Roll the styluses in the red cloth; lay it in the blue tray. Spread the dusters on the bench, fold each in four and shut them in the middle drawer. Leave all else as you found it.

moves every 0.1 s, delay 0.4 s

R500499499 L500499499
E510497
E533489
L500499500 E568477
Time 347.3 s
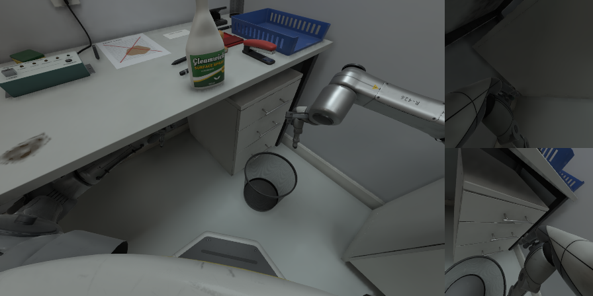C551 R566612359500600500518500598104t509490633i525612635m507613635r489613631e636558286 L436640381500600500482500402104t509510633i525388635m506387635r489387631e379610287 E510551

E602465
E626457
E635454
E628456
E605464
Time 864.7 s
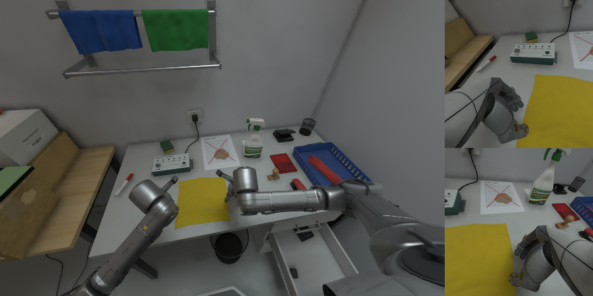C543 R507661345463592486542530586036t514525634i525577635m507577635r489577632e601608312 L448660334539592500570471435035t514475634i525423635m507423635r489423632e405639245 E489543

R496498504506483494500 L503498506503516507500e492494507
R495498504506483494500 L503498505504517507500e493495506
R496497504506483494500 L503497505504517508500
R495496503506484494500 L503497505504517508500
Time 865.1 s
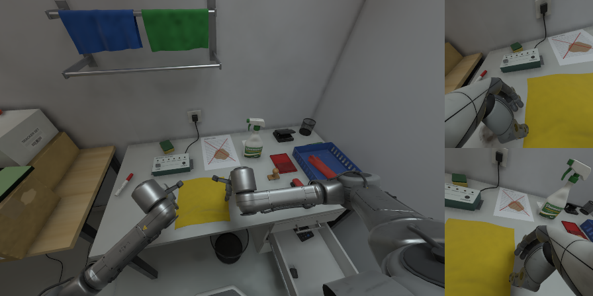C543 R505660347475596487522519596036t514525634i524577635m507577635r489577632e600603316 L449660337528596497555482419035t514475634i525423635m507423635r489423632e398635249 E489543

R496497503506484494500 L503497505503516508500
R495498503506483494500 L503497505503516507500
R496498504506483494500e498487509 L502497505503517507500
R496498503505485495500 L503498504503516507500
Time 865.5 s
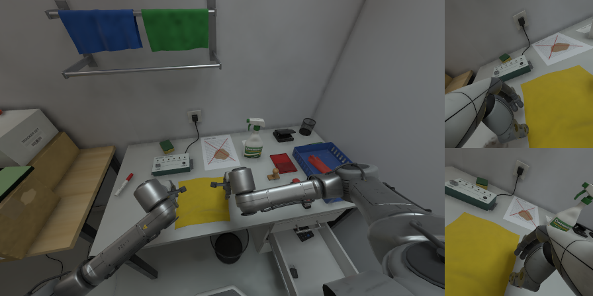C543 R504659349487599491499509600036t514525634i525577635m507577635r489577632e599599320 L449659339516599496536491407035t514475634i525423635m507423635r489423632e395632252 E489543

R497498501504490497500 L502498502502510505500
L501499500
L500499499
hold
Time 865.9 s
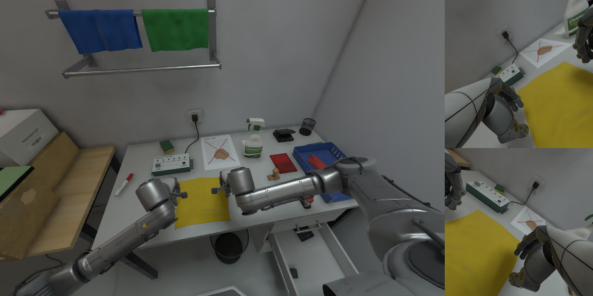C543 R503659351497600497476502597036t514525634i524577635m507577635r489577632e598595323 L450658342504600498513498401035t514475634i525423635m507423635r489423632e390628256 E489543

R500501500 L500501500
R497510501500502500500 L502510504
R494520503500504500500 L504520509501501500500
R493526504500506500500 L506526511
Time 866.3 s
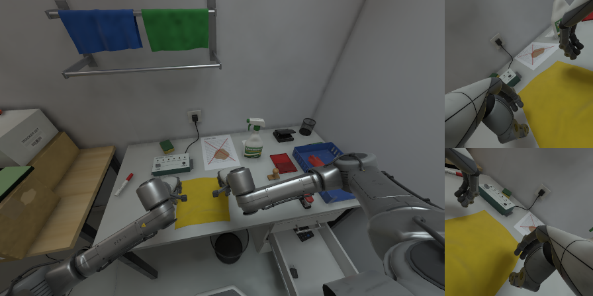C543 R502658352500600501468499595036t514525634i525577635m507577635r489577632e598593324 L450658342500600500504500400035t514475634i525423635m507423635r489423632e389626257 E489543

R494526504500506500500e485516497 L505526511e508503503
R496522501 L503522506
R498516500 L501516502
R500514499 L500514499
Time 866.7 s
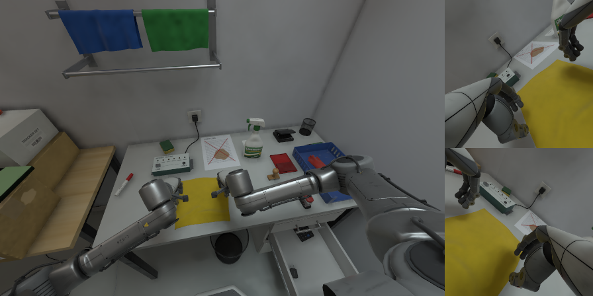C543 R501663353500600500470500595036t514525634i524577635m507577635r489577632e596596323 L451662344500600500504500400035t514475634i525423635m507423635r489423632e390627257 E489543

R500512499 L500513498
R500508499
L500503499
hold
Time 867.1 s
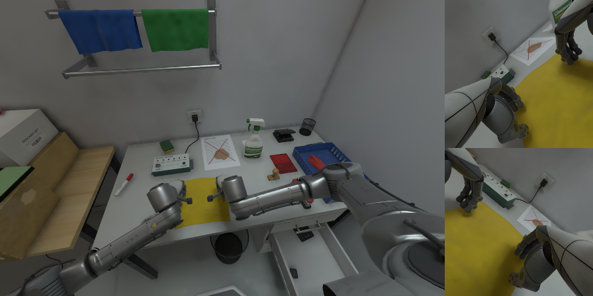C543 R499672354500600500475500597036t514525634i524577635m507577635r489577632e592602321 L453672347500600500504500400035t514475634i525423635m507423635r489423632e393629257 E489543

hold
hold
R500500499 L500500499
R500502499 L500501499
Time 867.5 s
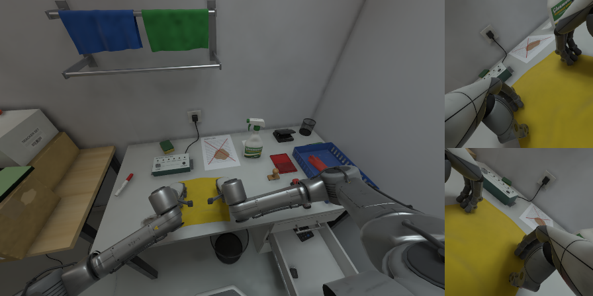C543 R499676354500600500475500597036t514525634i524577635m507577635r489577632e591604320 L453676347500600500504500400035t514475634i525423635m507423635r489423632e394630256 E489543

R500502499 L500501499
R500502499 L500501499
hold
hold
Rt500502500i501499500m500498500r500498500 Lt500498500i500502500m500501500r500502500
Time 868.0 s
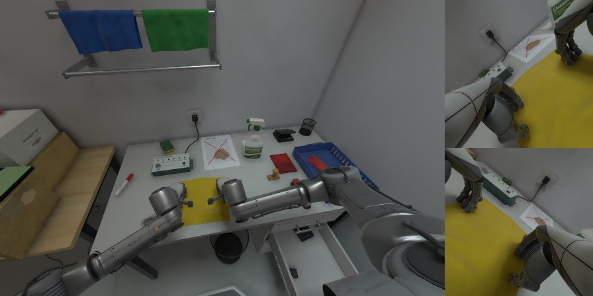C543 R499676354500600500475500597036t514524634i524577635m507577635r489577632e591604320 L453676347500600500504500400035t514475634i525423635m507423635r489423632e394630256 E489543

Rt501505500i500496500m500495500r500494500 L500501500t501495500i500505500m500505500r500506500
R501502499
Rt501505500i500496500m500495500r500494500 L500502499t501495500i500505500m500505500r500506500
Rt501504500i500496500m500495500r500494500 Lt501496500i500505500m500505500r500506500
Rt501504500i500496500m500495500r500494500 Li500505500r500506500
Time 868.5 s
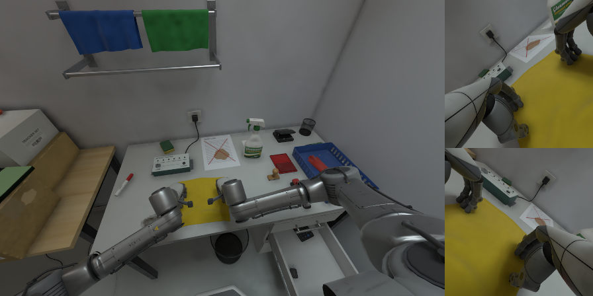C543 R499677354500600500475500597036t514524634i525577635m506576635r489577632e591605320 L452677348500600501504501400035t514475634i525423635m507424635r489423632e394630256 E489543

Rt501504500i500496500m500495500r500494500 L500503499t501496500i500505500m500505500r500506500
Rt501505500i500496500m500495500r500494500 Lt501496500i500505500m500505500r500506500
Rt501505500i500496500m500495500r500494500 Lt501495500i500505500m500505500r500506500
Rt501505500i500496500m500495500r500494500 L500502499t501495500i500506500m500505500r500506500
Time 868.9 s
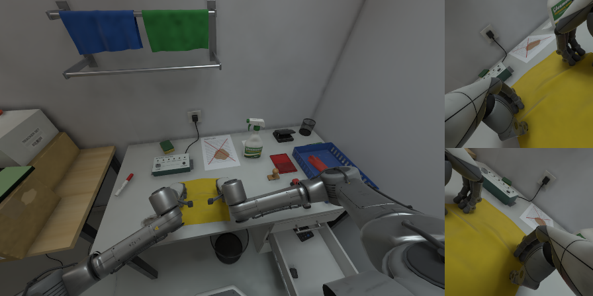C543 R499677354500600500475500597026t515529634i525572635m507570635r489569632e591605321 L453677348500600501504501400024t515470634i525429636m507430635r489431632e394630256 E489543

R500501499t501505500i500496500m500495500r500494500 Lt501495500i500506500m500505500r500506500
Rt501506500i500496500m500495500r500494500 L500503499t501495500i500506500m500505500r500506499
R500502500t501506500i500496500m500495500r500494500 Lt501495500i500506500m500505500r500506499
Rt501506500i500495500m500495500r500495499 Lt501495500i500506500m500505500
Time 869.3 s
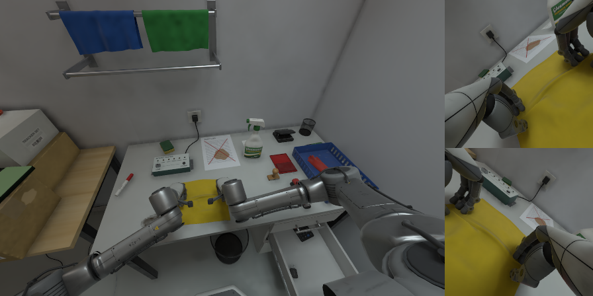C543 R499677354500600500475500597017t515532634i525566635m507564635r489562632e591605321 L453677348500600501504501400015t516466634i525435636m507436635r489439632e394630256 E489543

Rt501507500i500495500m500494500 L500502498t501495500i500507499m500505500
R501502499t501507499i500495500m500494499 Lt501494500i500507498m500506500
R501502499t501503499i500494500 L500503499t501493499
Ri500493499m499497499 Lt502486496i498508497m499504498
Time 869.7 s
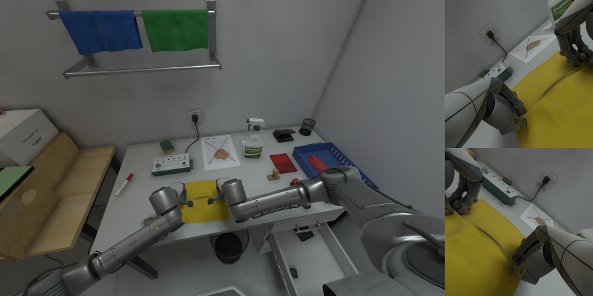C543 R499676354500600500475500597007t516537635i525561635m507558636r489554632e591604321 L453676348500600501504501400003t517461635i525441636m507442635r489446631e394630256 E489543

Rt501506499i500496499 Lt503474490i496514494m499508495
Rt502518495i498492496m499495497 L500503498t504465484i494518491m499511494
Rt503528490i496487494m499492496 Lt504466484
Rt505536484i496483492m499489494 L499502499t504468485i492517492m499509495
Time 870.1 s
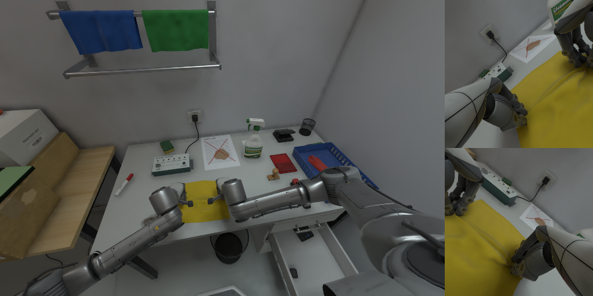C543 R499676355500600500475500597002t516538636i525558636m507555636r489551631e591604321 L453676348500600501504501400000t517460636i526446636m507445637r489448631e394630257 E489543

Rt505536484i496485492 Lt504469485
Rt505536484i499485492 Lt504469485
Rt505536484 Lt504469485
Rt504533485 Lt504469486
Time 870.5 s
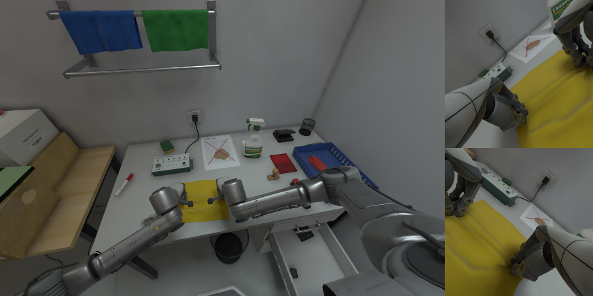C543 R499676355500600500475500597000t516538636i524553635m506555636r489551631e591604321 L453676348500600501504501400000t517457635i527447635m507447635r489448631e394630256 E489543

Rt504530486i500480491m501494497 Lt504469485
Rt503528487 Lt504469485
Rt503527487 Lt504469485
Rt502522489 Lt504469485
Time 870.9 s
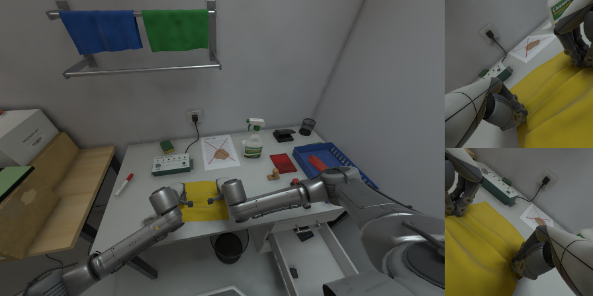C543 R499676354500600500475500597000t517544634i521557636m505549633r489551631e591605320 L453676348500600500504500400000t517456635i526448635m506447635r489448631e394630256 E489543

Rt502521489 Lt504469485
Rt502521489 Lt504469485
R501500499t502522489 L499501500t504469485
R501497499t502522489 L499497500t504469485
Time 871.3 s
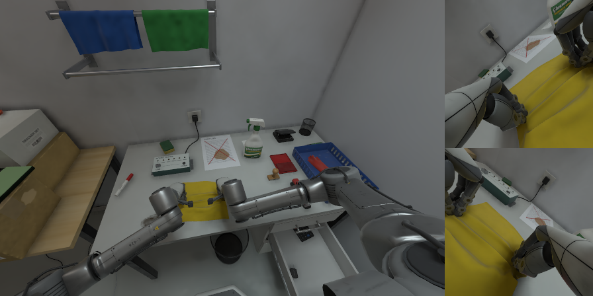C543 R499676354500600500475500597000t519552632i525557636m506545632r489551631e591605320 L453677348500600500504500400000t517456635i526448635m506447635r489448631e394630256 E489543

R501493500t502521489 L499493499t504469485
R501490500500501500500t502521489 L500490499500501500500t504470485
R501489499t502521489 L500490499t504470486
R500490498t502521489 L500490499t504470486
R500490499t502521489 L500490499499500500500t503470486
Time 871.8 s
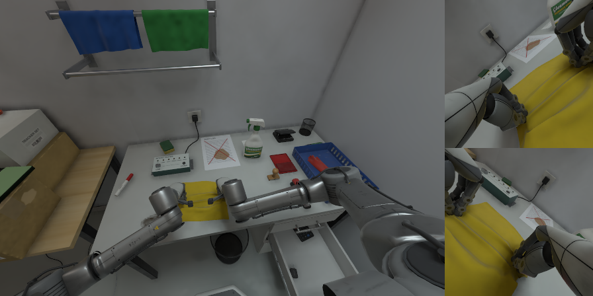C543 R499676354500600500475500597000t519552632i526558637m506544631r489551631e592604320 L453676348500600500504500400000t517456635i526448635m506447635r489448631e394630256 E489543

R500490500t502521489 L500490500t503472486
R501491500t502521489 L500491500t503472487
Rt500507497i497488495m500507502r500504500 Lt503473487
Rt500507497 Lt503473487
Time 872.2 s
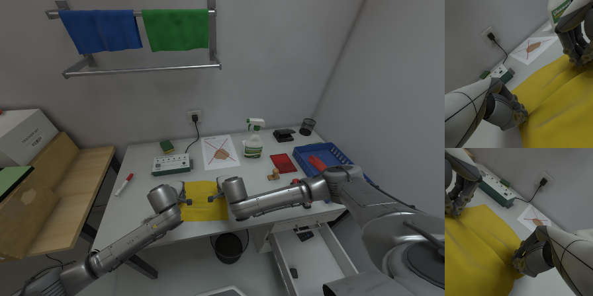C543 R499672354500600500476500597000t519552632i526558637m506544631r489551631e592603321 L453672347500600500503500400000t518453634i526449635m506446636r489448631e393629257 E489543

Rt500506498i497489496 Lt503473487
Rt501506497i498488496 Lt503473487
Rt500498500i499493498m500506503 Lt503473487
Rt499495500i499495498 Lt503473487
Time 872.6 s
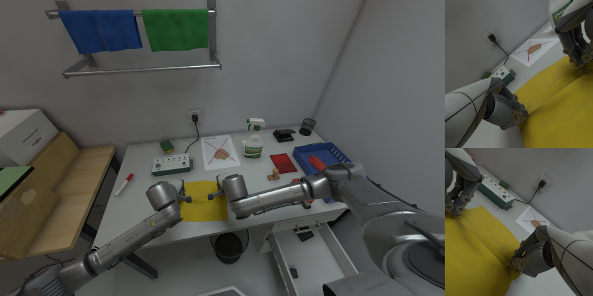C543 R500669354500600500476500597000t519552632i526559637m506544631r489552631e593602321 L453669348500600499503499400000t518453634i526448635m506446636r489448631e393628258 E489543

Rm500506503 Lt503473487
Ri499496499 Lt503473487
R500499498t498490502i501504501m501513505r500508502 L500501499501500500500t503473487
Rt495473503i502519502m501526505r500520502 L500502499t503473487
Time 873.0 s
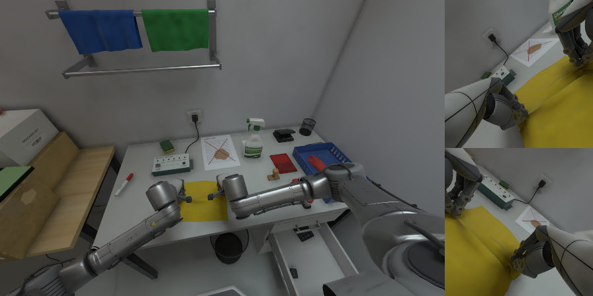C543 R500669354500600500476500597000t519550632i526558637m506548632r489555631e593602321 L453669348500600499503499400000t518453634i526448635m506446636r489448631e393628258 E489543

R499499498501500500500t495469502i501530501m500534503r500531501 L500504498501500500500t503473487
R499500498t495470500i501529499m500530500r500523499 L500504499501500500500t503473487
R500500497502500500500i498518498m500518499 L499504499502500500500t503473487
R500499497m500508499r500509499 L499504499t503473487
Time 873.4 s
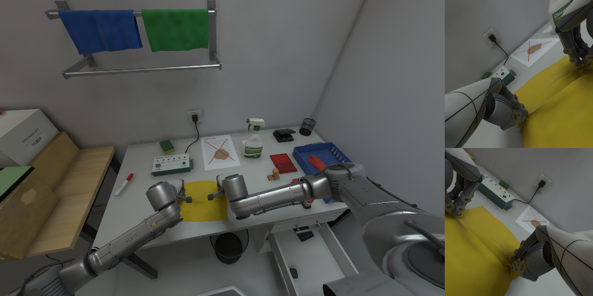C543 R500669354500600500476500597000t518544633i526560637m506557635r489560632e593602321 L453670348500600500503500400000t518453634i526448635m506446636r489448631e393629258 E489543

R499499497501500501500t500497500i498502499 L500504498t503473487
R499499498501500501500 L500504498501500500500t503473487
Rt500501500 L500505499t503473487
Ri500499499 L500506499501500500500t503473487
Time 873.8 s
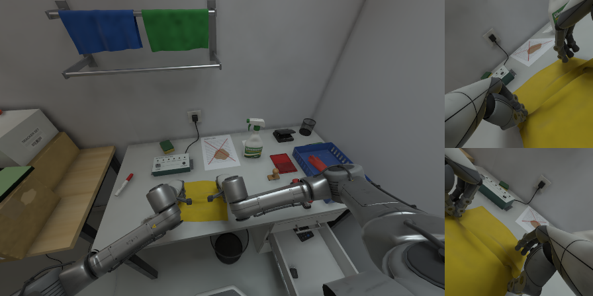C543 R500669353500600502476498597064t512510634i526592637m506591636r489586632e593602321 L452672348500600502503502400000t518453634i526448635m506446636r489448631e393629256 E489543

L500506499t503473487
L500506499t503473487
L500505499t503473487
Lt503473487
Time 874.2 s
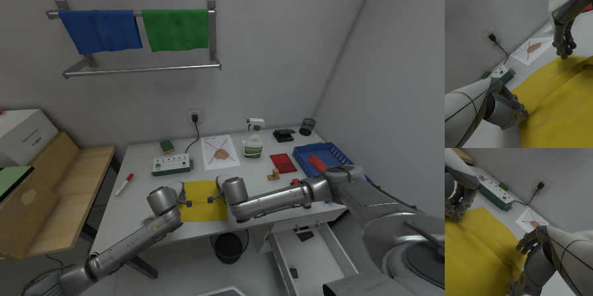C543 R499669353499600503476497597066t512509634i525592636m506592636r489592632e593603320 L452674348500600503503503400000t518453634i526448635m506446636r489448631e393630255 E489543

Lt503473487
Lt503473487
Lt503473487
Lt503473487
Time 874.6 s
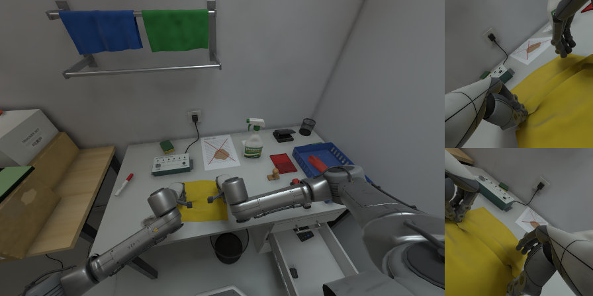C543 R499669353499600503476497597066t512509634i525591635m506592636r489592632e593603321 L452675348500600503503503400000t518453634i527448635m506446636r489448631e394631255 E489543

R500503499 Lt503473487
R500508499e498502500 Lt503473487
R500511499e497503500 Lt503473487
R500511499 Lt503473487
R500511499 Lt503473487
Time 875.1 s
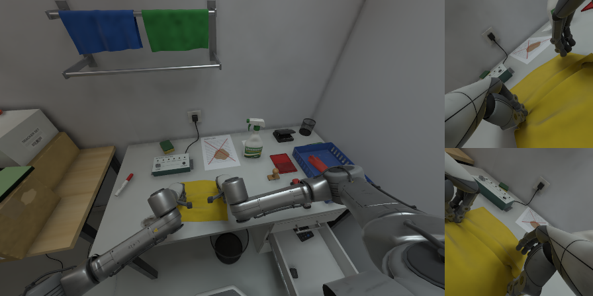C543 R499669353499600503476497597066t512509634i525591635m506592636r489592632e593603320 L452676348500600503503503400000t518453634i527448635m506446636r489448631e394631254 E489543

R500510499 Lt503473487
R500506499 Lt503473487
Lt503473487
Lt503473487
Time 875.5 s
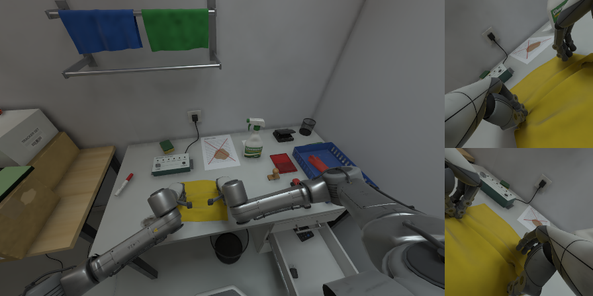C543 R499674353499600503476497597066t512509634i525591635m506592636r489592632e592604320 L452676347500600503503503400000t518453634i527448635m506446636r489448631e394631254 E489543

Lt503473487
Lt503473487
Lt503473487
R501500500 Lt503473487
Lt503473487
Lt503473487
Rt500501500 Lt503473487
Lt503473487
